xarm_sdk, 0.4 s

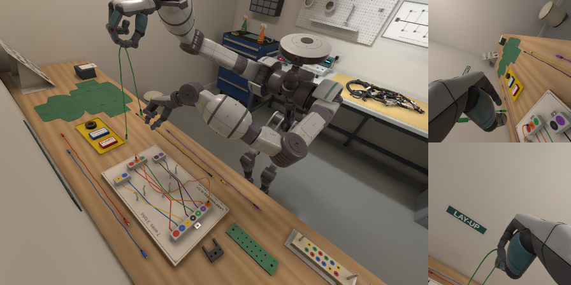R 921 -283 563, 42 0 -91, 91 1 42, 0, tips 24 50 134, 28 64 135, 9 55 78. L 858 -287 234, 60 -9 -80, 0 99 -12, 10, tips 22 -36 153, 23 -80 155, 9 -54 93. Base. Camera 1207 352 777, -59 -45 -67, -68 72 11
right.set_servo_cartesian([920.6, -282.7, 562.8, 155.4, 0.2, 90.5])
right.set_gripper_position(0)
right.move_thumb(23.5, 49.9, 133.7)
right.move_index(27.9, 64.5, 135.3)
right.move_middle(8.7, 55.5, 78.3)
left.set_servo_cartesian([858.0, -287.2, 234.3, -171.5, 36.3, -174.8])
left.set_gripper_position(74)
left.move_thumb(21.6, -36.2, 153.0)
left.move_index(23.3, -79.5, 154.6)
left.move_middle(8.8, -54.3, 92.7)
base.move(0.0, 0.0, 0.0)

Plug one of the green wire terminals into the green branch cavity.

right.set_servo_cartesian([920.9, -281.7, 562.8, 155.3, 0.2, 90.4])
right.set_gripper_position(4)
right.move_thumb(28.0, 71.3, 119.6)
right.move_index(32.6, 44.7, 121.2)
right.move_middle(8.7, 55.5, 78.2)
left.set_servo_cartesian([859.4, -292.9, 234.4, -171.2, 36.5, -174.7])
left.move_thumb(20.9, -36.0, 152.7)
left.move_index(23.3, -79.3, 154.6)
left.move_middle(8.8, -54.7, 92.5)
base.move(-0.1, 0.0, 0.0)
